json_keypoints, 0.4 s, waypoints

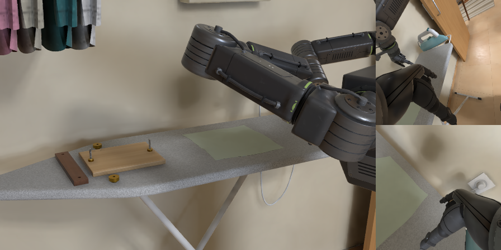R 548 -285 986, 0 0 -100, 97 -26 0, 61, tips 13 -11 103, 13 89 104, 5 37 62, -9 33 56, -18 33 50. L 309 -105 986, 0 0 -100, -45 89 0, 61, tips 13 11 103, 13 -89 104, 5 -36 63, -8 -34 56, -18 -32 50. Base. Camera -262 947 1405, 66 -67 -32, -71 -70 0
{"right": {"points": [547.9, -285.7, 1105.8, 508.7, -275.0, 985.9, 586.8, -295.7, 985.7], "thumb": [12.7, -10.6, 103.2], "index": [13.1, 88.9, 103.9], "middle": [5.1, 36.9, 62.4], "ring": [-8.6, 33.2, 56.1], "little": [-18.2, 33.0, 50.4]}, "left": {"points": [309.6, -105.3, 1106.4, 291.3, -69.1, 986.5, 327.7, -141.0, 986.3], "thumb": [12.7, 10.6, 103.2], "index": [13.0, -88.9, 103.9], "middle": [5.3, -36.2, 63.0], "ring": [-8.4, -33.5, 55.9], "little": [-18.1, -32.4, 50.5]}, "base": [0.0, 0.0, 0.000]}

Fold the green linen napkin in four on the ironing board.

{"right": {"points": [548.4, -285.9, 1105.5, 509.1, -275.2, 985.6, 587.3, -295.9, 985.4], "thumb": [12.5, -10.3, 103.3], "index": [13.8, 89.0, 104.3], "middle": [5.3, 36.5, 63.0], "ring": [-8.6, 33.3, 56.5], "little": [-18.0, 33.0, 50.5]}, "left": {"points": [309.9, -105.4, 1106.3, 291.7, -69.0, 986.4, 328.1, -141.1, 986.2], "thumb": [12.6, 10.4, 103.3], "index": [13.4, -89.1, 104.2], "middle": [4.9, -35.5, 63.6], "little": [-18.0, -32.5, 50.4]}, "base": [85.6, 23.8, -0.035]}
